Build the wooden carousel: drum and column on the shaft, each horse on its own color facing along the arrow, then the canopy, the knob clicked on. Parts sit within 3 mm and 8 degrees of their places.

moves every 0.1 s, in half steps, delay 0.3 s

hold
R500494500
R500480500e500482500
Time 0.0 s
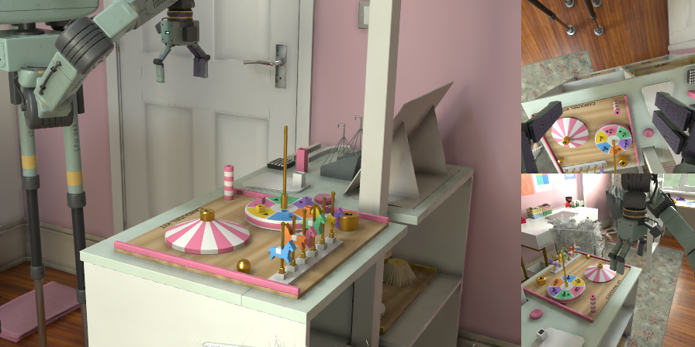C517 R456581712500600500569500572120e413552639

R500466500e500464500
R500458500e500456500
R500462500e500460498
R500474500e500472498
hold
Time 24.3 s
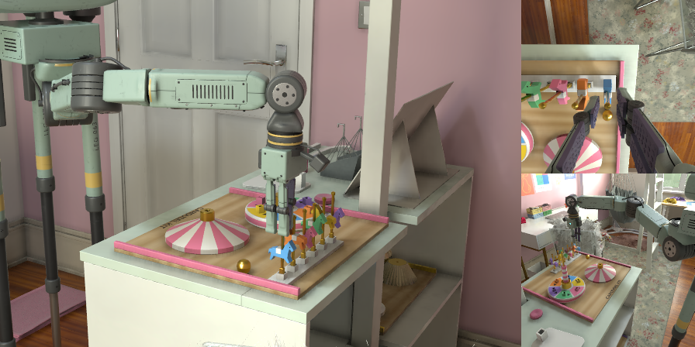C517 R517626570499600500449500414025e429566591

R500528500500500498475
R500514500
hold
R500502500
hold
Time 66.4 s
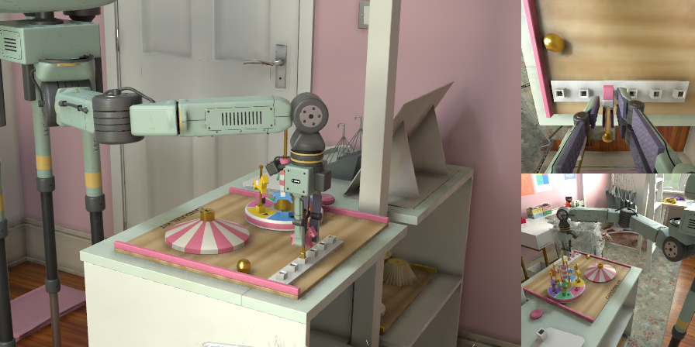C517 R528637590499600500551500586024e438580592

hold
hold
R500484500
R500468500
R500452502500502500500
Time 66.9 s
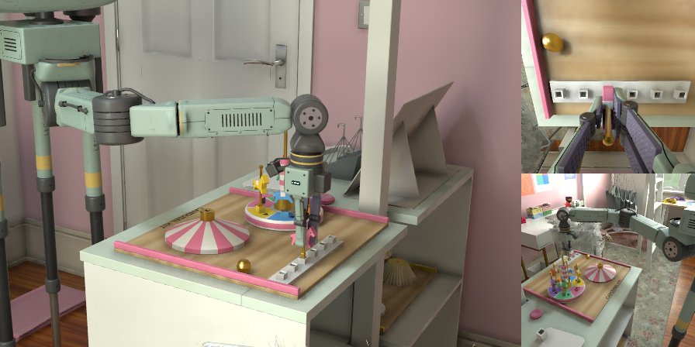C517 R528638590499600500551500586013e438581592

R497446506500506500500
R483442522500516500500
R467442542500526500500
R455448562500536500500
R447454579502546500500
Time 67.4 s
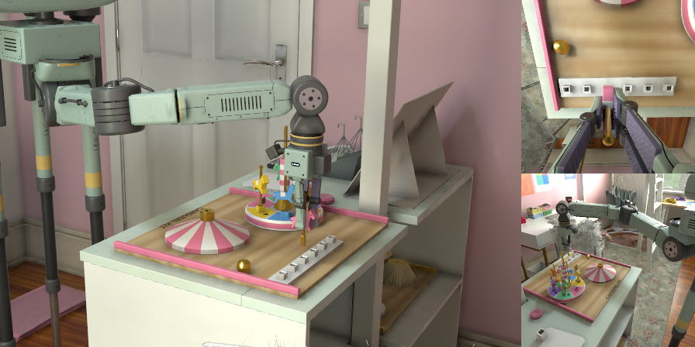C517 R528627591500600500554500584013e438576593

R446462587502550502500
R447466593502554502500
R449472595502556502500
R453476596502558502500
R456480602504560501500
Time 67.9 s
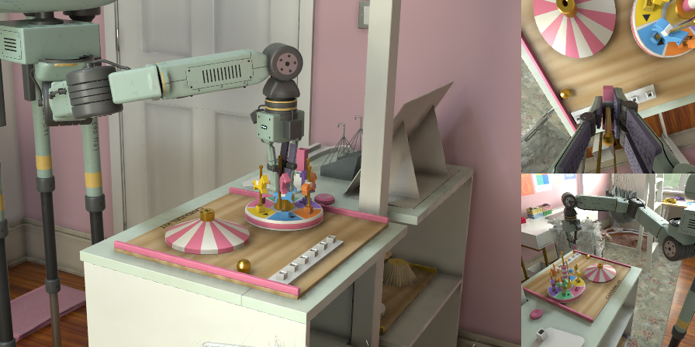C517 R515615609501600499581500558013e428568590

R460486604502560500500
R465492607502558500500
R471496608502556502500
R481504611502556502500e543496519
R493514606502552500500e555508521
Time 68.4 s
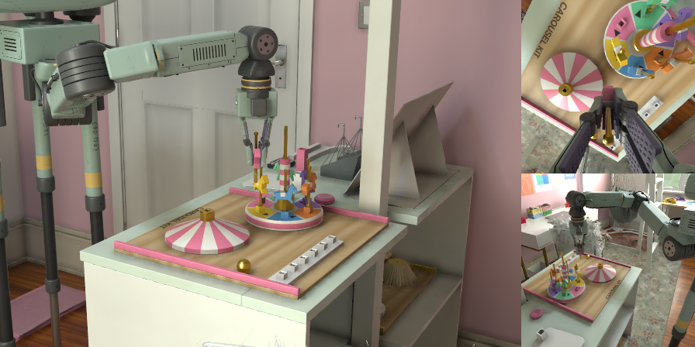C517 R503609635501600499600499509013e424558591

R510528594502546500500e561514525
R523540574502540500500e566528526
R532554548502532500500e557540519
R534564530502526498500
R524556513500516498500
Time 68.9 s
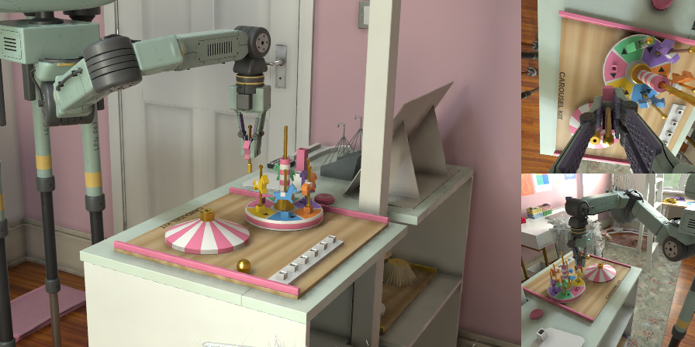C517 R501613662500600500593500463013e436556597

R513540504
R504520500
R502506500
hold
hold
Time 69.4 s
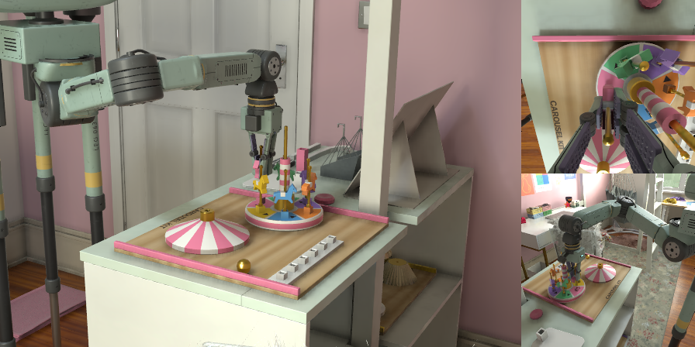C517 R507626668501600500586500449013e446563601

R500504498
R500510498502500500500
R500514498
R500516500
R500518500
R500520500
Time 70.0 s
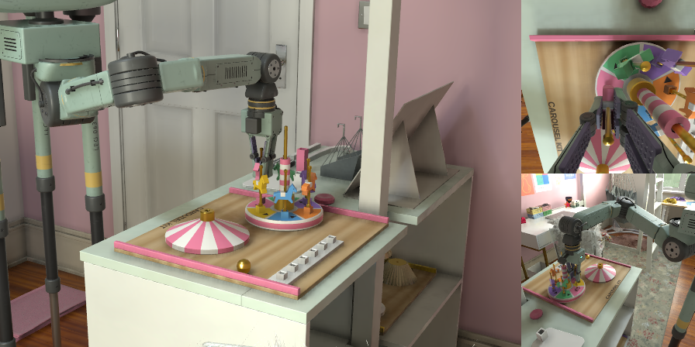C517 R507628668501600501586499449013e446564600

R500518500
R500516500
R500510500
hold
hold
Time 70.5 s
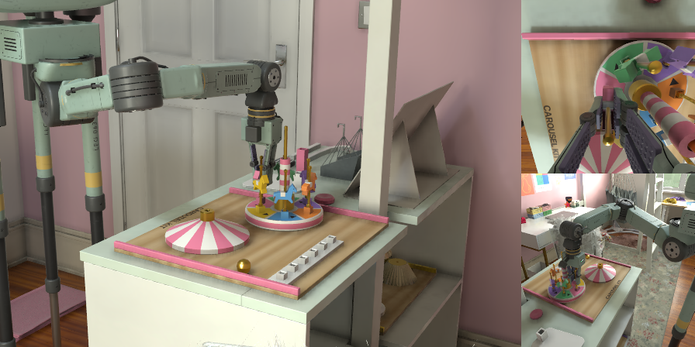C517 R507632668501600501586500449013e446567600

R500502500500500500517
R500500500
hold
R500496500
R500486500
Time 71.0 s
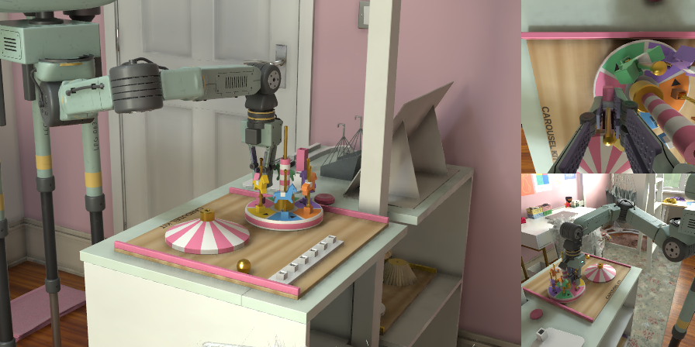C517 R507633668501600501586500449014e446567600

R500470500
R500446500
R500424500
R500426500
R498440498
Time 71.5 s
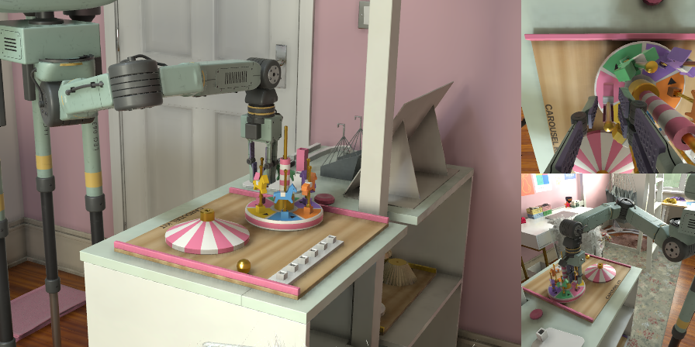C517 R507629668501600501586499449030e446566600

R493454491500498502500
R485464480
R473468461500494500500
R461474442500490500524
R453492429500486500500
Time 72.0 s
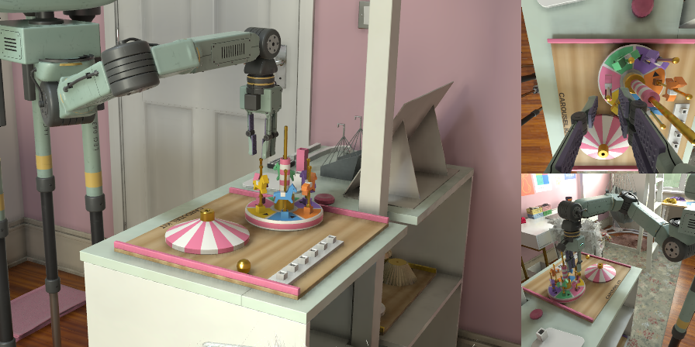C517 R506612667501600501586500449030e443558601

R448514424498484502500
R446532422498482502500
R446544422500482502500
R448550424500482502500
R449554426498482502500
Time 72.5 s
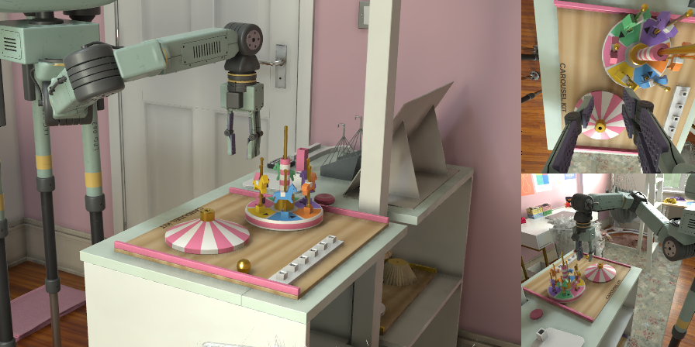C517 R495610650501600501591500459046e428559592

R453554431498484500500
R458550439498488500500
R471538457
R481526474500496500500
R493512489
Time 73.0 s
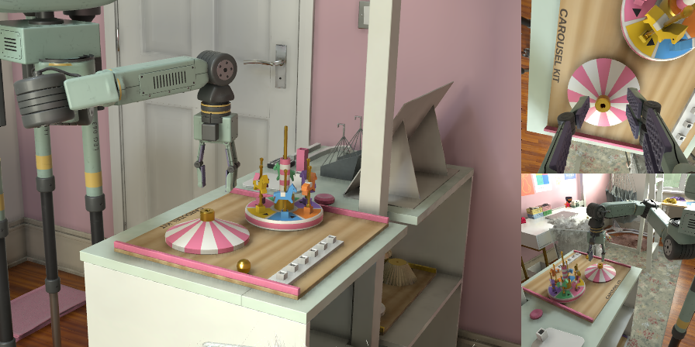C517 R481624630500600501597500474054e406570583

hold
hold
R500510500
R500522500
R500532500498500500500
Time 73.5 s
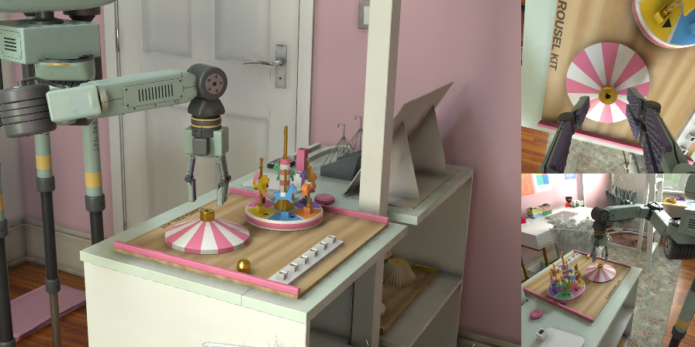C517 R478629625500600501597500477054e399575581

R500536502
R500528500
R500520500500500500460
R500510500500500500460
R500506500500500500460
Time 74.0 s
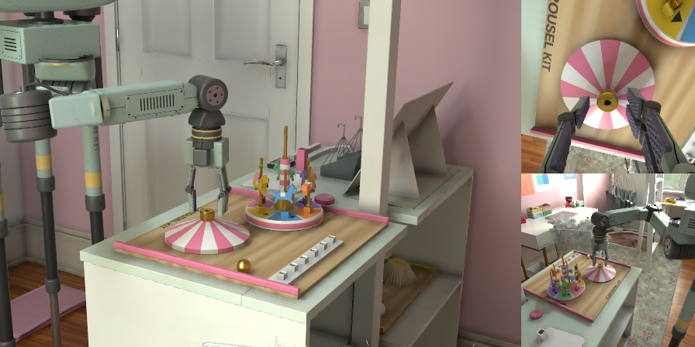C517 R478636625500600500597500477054e399577581

R500502500500500500460
R500500500500500500461
hold
hold
R500486500
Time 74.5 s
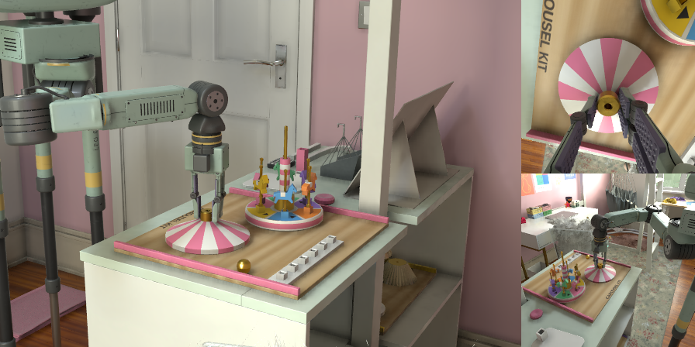C517 R478638625500600500597500477031e399579581

R500466500
R502438502e502480502
R504414503e509468505
R511400509e517450510
R518394514
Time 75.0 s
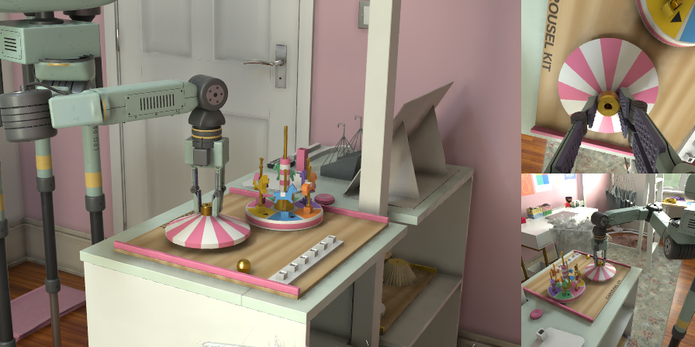C517 R478633625500600500597500477030e399577581

R525394519
R529398523
R534402528
R542404533
R549414540
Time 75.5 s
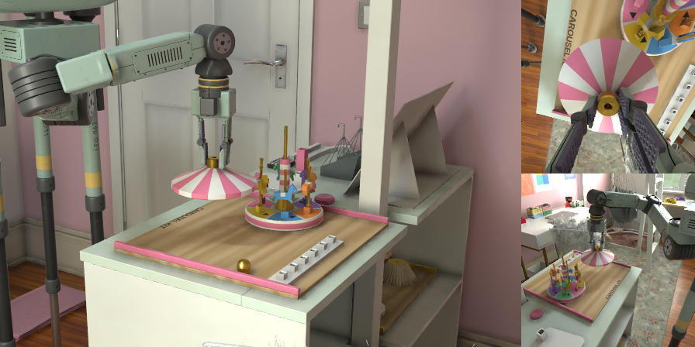C517 R482606629500600500597500477030e404565584

R556418545
R562430549
R569440556
R576458561
R580474563
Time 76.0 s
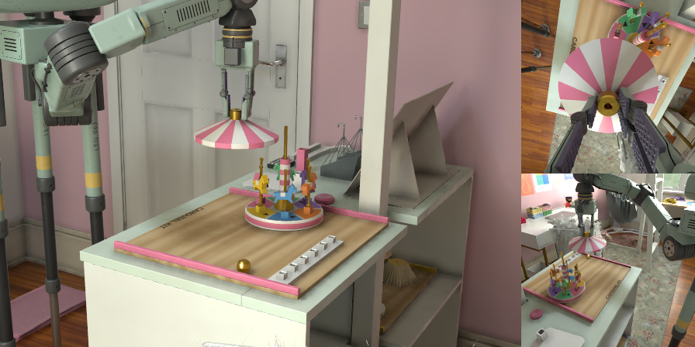C517 R495582639500600500597500477030e420550593

R578496561
R571514556
R551524538
R529524521
R511516507
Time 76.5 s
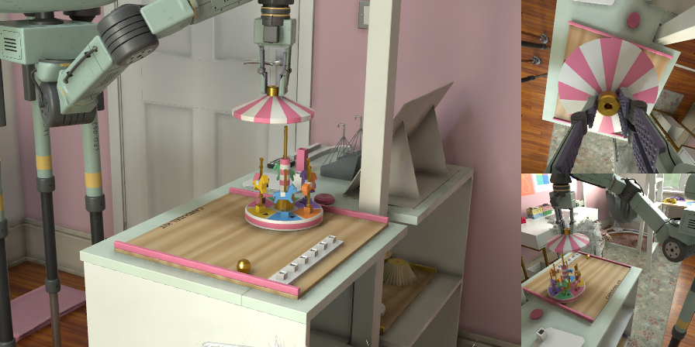C517 R515575655499600500597501477030e441543608

hold
hold
hold
R500506500
R500510500
R502514500
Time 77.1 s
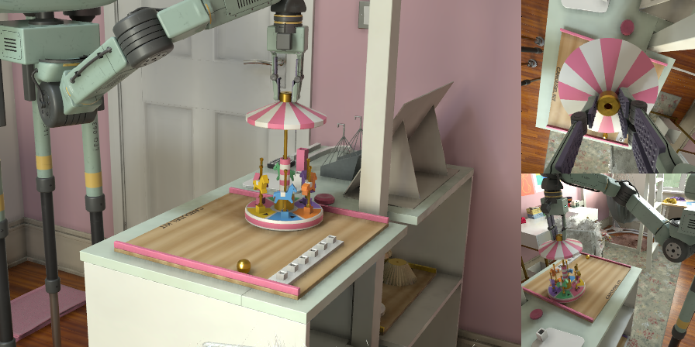C517 R521579660500600500597500477030e448545613

R500516500
R500522500
R500530500
R500546500
R500560500
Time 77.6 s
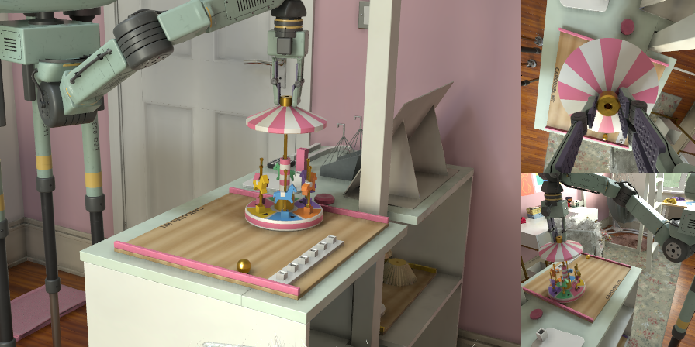C517 R521581660500600500597500477030e448546612

R500564498
R500558500
R500540500
R500522500
R500510500
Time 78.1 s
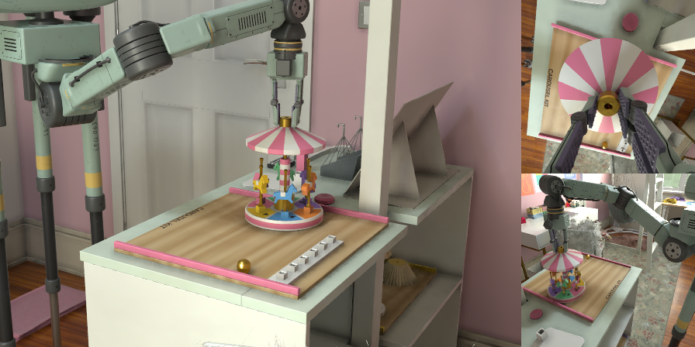C517 R521595660500600499597500477030e448551609

hold
hold
R500500500500500500517
R500498500
hold
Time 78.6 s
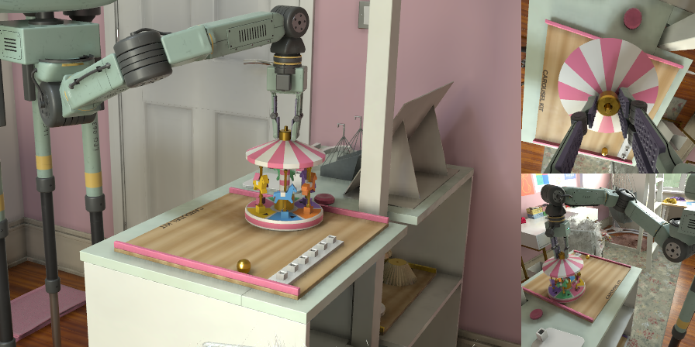C517 R521601660500600500597500477030e449554607

R500496500
R500486500
R500474500500500500497
R500464500
R500464496
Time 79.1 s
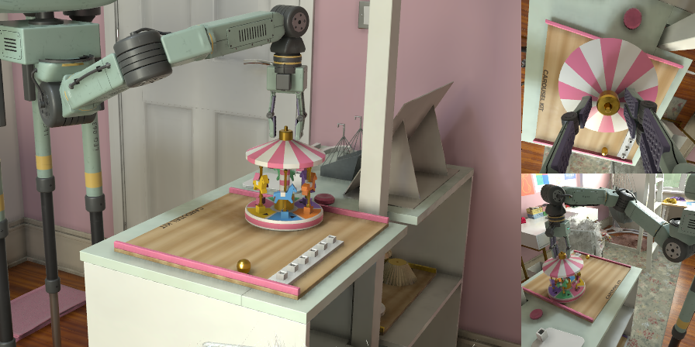C517 R521600660500600500597500477047e449554607

R496476480
R491488461
R486498433
R483504411
R480514400
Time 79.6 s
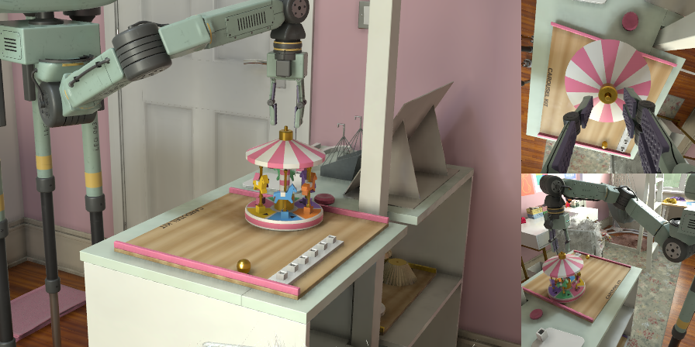C517 R521593658500600500597500477044e448551608

R478524402
R476540406
R475554414
R475566425
R473574431
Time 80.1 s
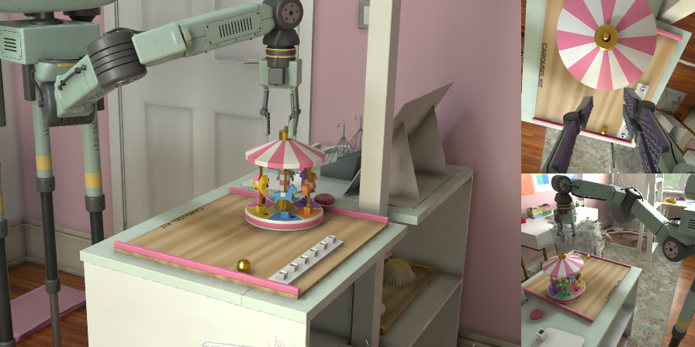C517 R516595635500600500597500477044e436554598

R474576433
R473576429
R475572427
R474568423
R474564419
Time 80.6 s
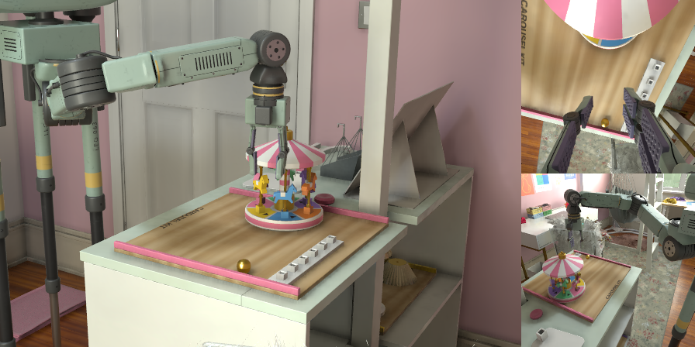C517 R509612615500600500597500477044e424564589

R474560417
R476554418
R479548426
R485534443
R490522467
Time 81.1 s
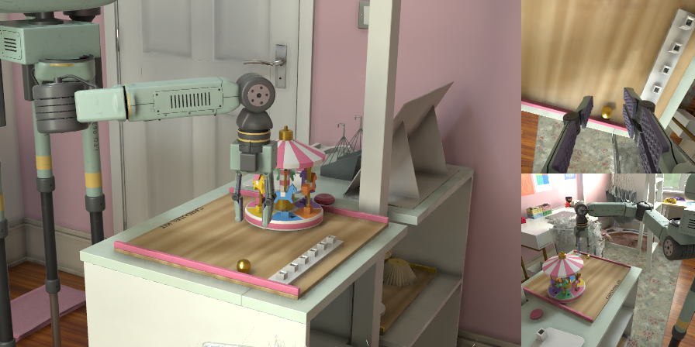C517 R502630594500600500597500477044e413575583

R496510484
R500504496500502500500
R500500500
R500498500500500500500
R500498500
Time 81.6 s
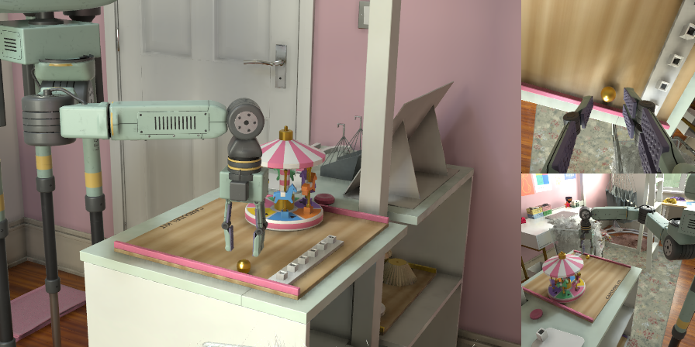C517 R499639581500600500597500477044e408579582

R500502500
R500512502
R500524500
R500532500
R500536500
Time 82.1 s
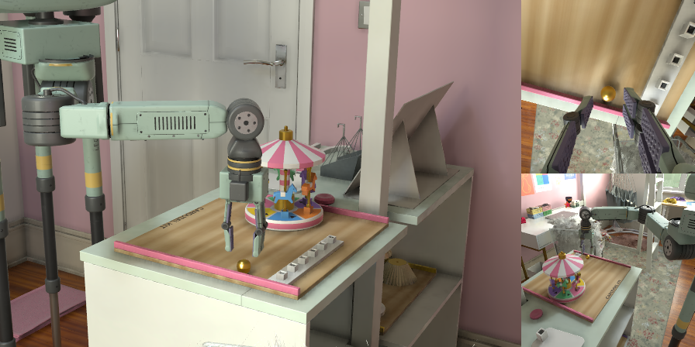C517 R499639581500600500597500476044e408579582

R500532500
R502522500500500500460
R500512500500500500460
R500506500500500500460
R500502500500500500463
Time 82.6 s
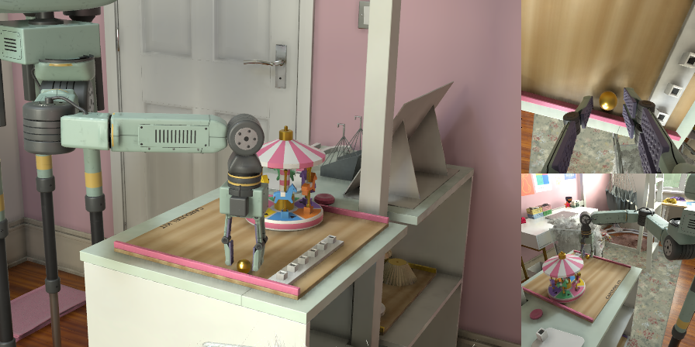C517 R499647581500600500597500476044e408583582

hold
hold
R500488500
R500478502
R504472514
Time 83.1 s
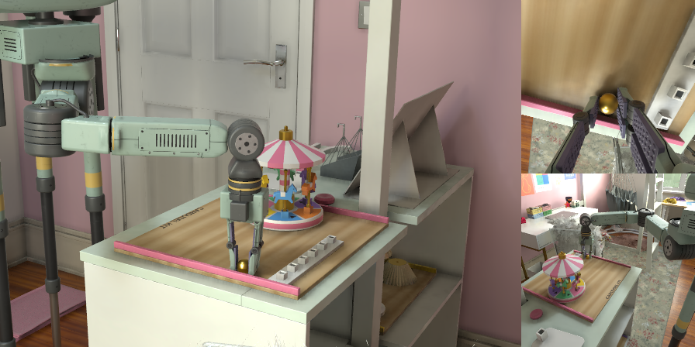C517 R499648581500600500597500476026e409584582

R508470531
R517460554
R521446574
R525436586
R524430584
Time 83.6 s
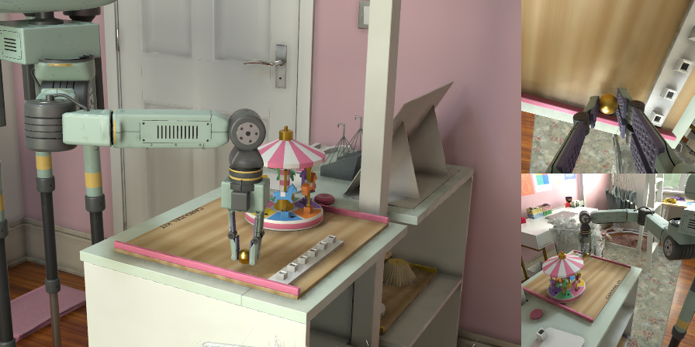C517 R500643584500600500597500476026e409581582

R524426582
R522424578
R521420574
R521418570
R520416568
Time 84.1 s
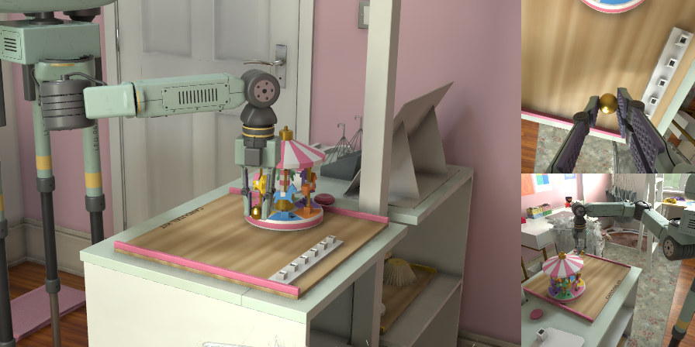C517 R506626605500600500597500476026e418571585

R521416570
R521422576
R522432582
R527442591
R528458595
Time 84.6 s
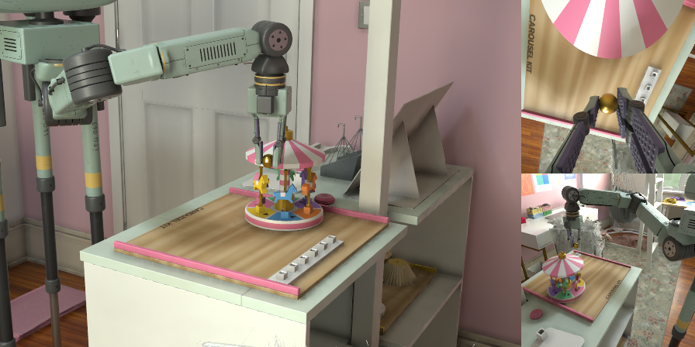C517 R511604625500600500597500476026e428559592

R528470599
R525484592
R520494568
R514500545
R506502519
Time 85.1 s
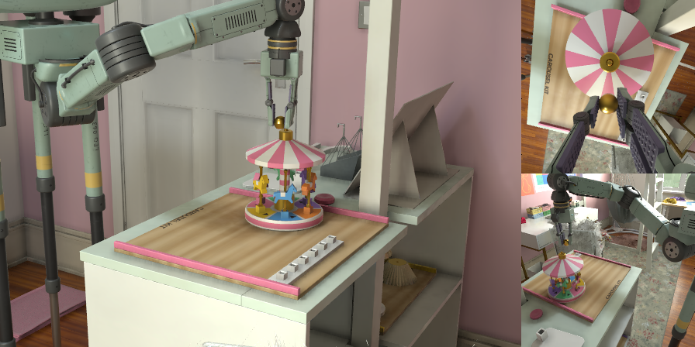C517 R518590649500600500597500476026e443550604

hold
hold
hold
R500500500
hold
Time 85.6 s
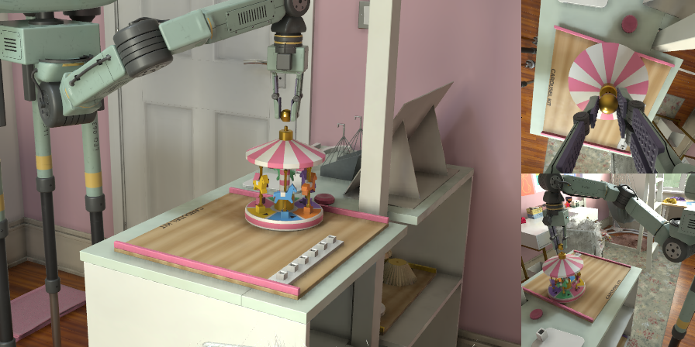C517 R521589660500600500597500476026e448549610

R500504500
R500510500502500500500
R500514500
R500514498
R498514500
R498516500
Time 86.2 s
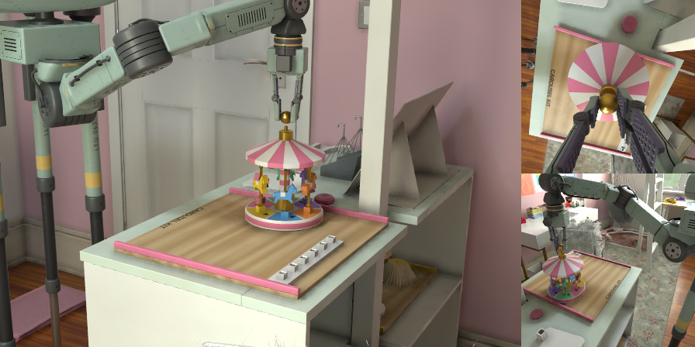C517 R521591660500600501597500476025e448550609

R500516500
R500514500
R500508500
hold
hold
